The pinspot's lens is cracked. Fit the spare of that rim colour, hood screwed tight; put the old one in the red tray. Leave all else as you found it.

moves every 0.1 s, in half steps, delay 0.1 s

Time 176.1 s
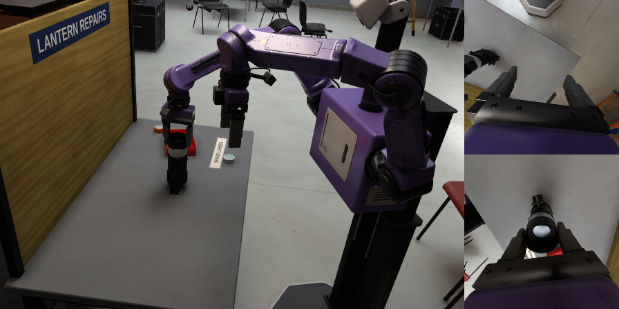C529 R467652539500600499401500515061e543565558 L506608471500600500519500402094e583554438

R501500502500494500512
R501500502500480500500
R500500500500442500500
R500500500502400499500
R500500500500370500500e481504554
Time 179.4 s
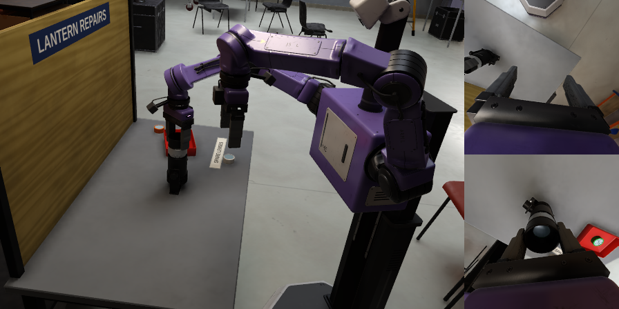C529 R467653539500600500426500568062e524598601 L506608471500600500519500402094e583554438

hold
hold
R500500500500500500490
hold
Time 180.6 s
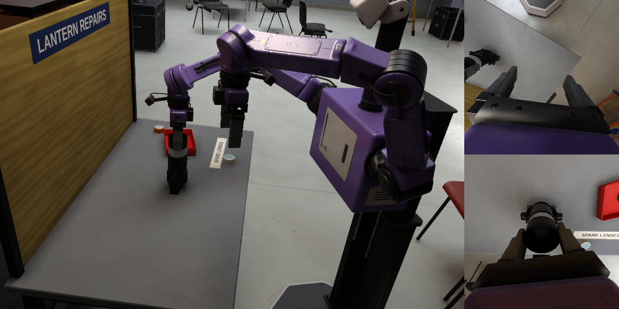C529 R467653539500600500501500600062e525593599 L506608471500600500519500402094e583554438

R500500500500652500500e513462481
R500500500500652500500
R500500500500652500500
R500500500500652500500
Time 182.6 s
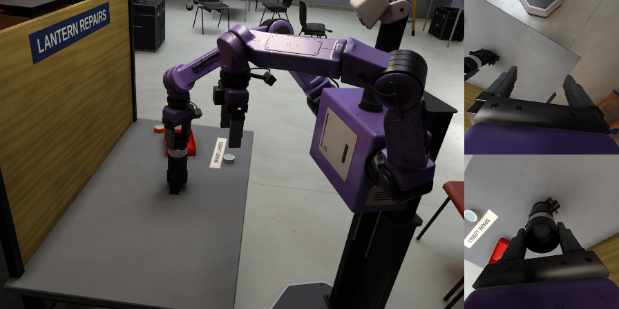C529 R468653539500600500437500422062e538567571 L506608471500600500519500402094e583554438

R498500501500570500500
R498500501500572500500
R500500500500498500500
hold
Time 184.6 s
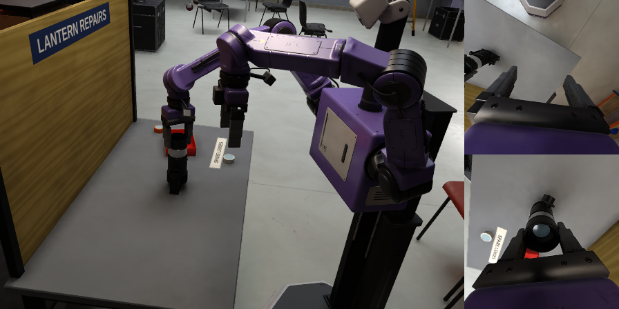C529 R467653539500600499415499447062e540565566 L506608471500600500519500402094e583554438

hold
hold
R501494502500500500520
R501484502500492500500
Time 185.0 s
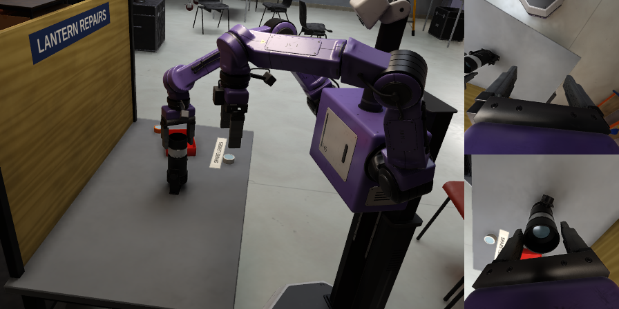C529 R467653539500600500412500453089e540565565 L506608471500600500519500402094e583554438

R500462500500482500500
R500438500500474500500
R509420501502466499500
R523414506502464499500e530472531
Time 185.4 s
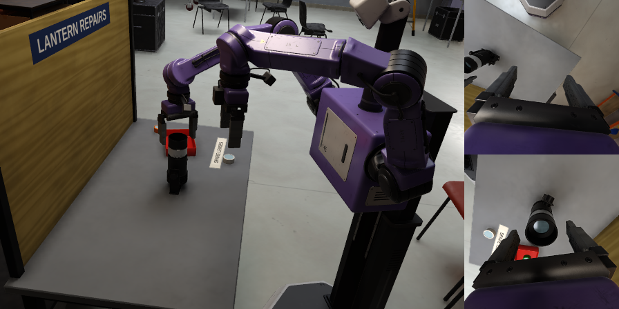C529 R467647539500600500417500444094e541564566 L506608471500600500519500402094e583554438

R543418510502462499500
R563430514500462500500
R569446514500464500500
R560462511500470500500
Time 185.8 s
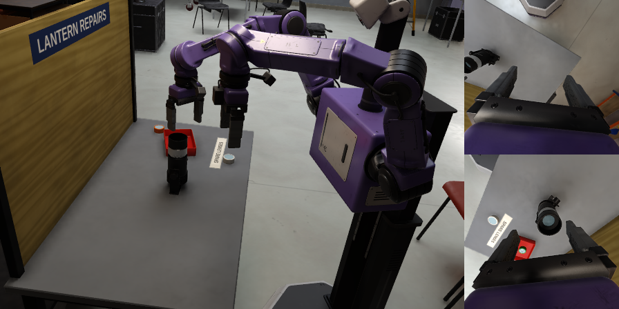C529 R474634540500600500430500428094e548559571 L506608471500600500519500402094e583554438

R542478508502478499500
R522490504501486498500
hold
hold
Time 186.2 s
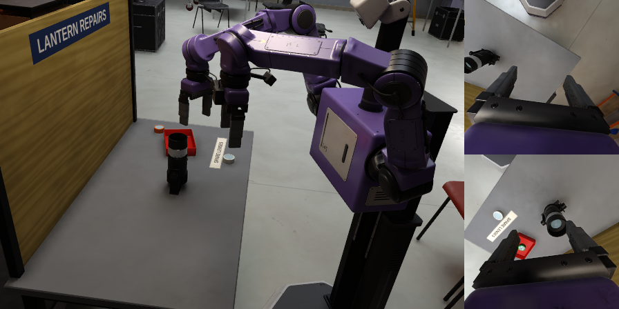C529 R481630542499600501439500421094e554555576 L506608471500600500519500402094e583554438

R502500499500500500500
hold
hold
hold
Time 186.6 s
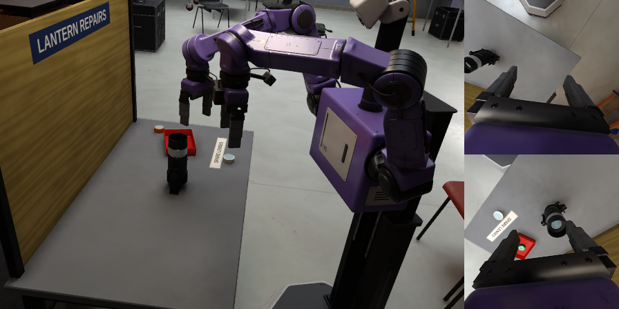C529 R481630541500600501440500420094e554555576 L506608471500600500519500402094e583554438

hold
hold
hold
hold
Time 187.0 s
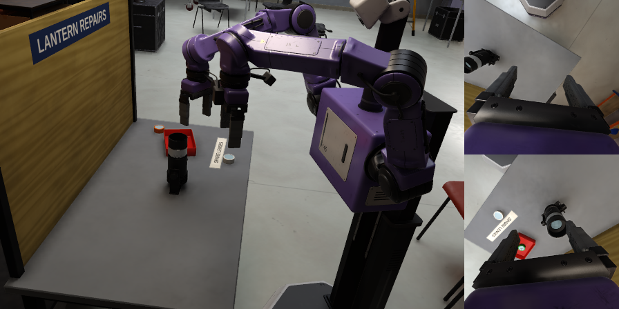C529 R481630541500600501440500420094e555555576 L506608471500600500519500402094e583554438

hold
hold
hold
hold
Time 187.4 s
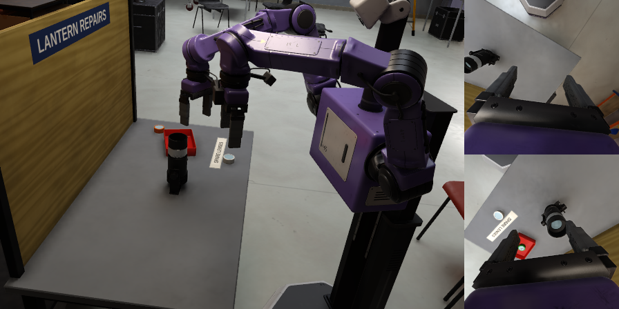C529 R481630541500600501440500420094e555555576 L506608471500600500519500402094e583554438

done
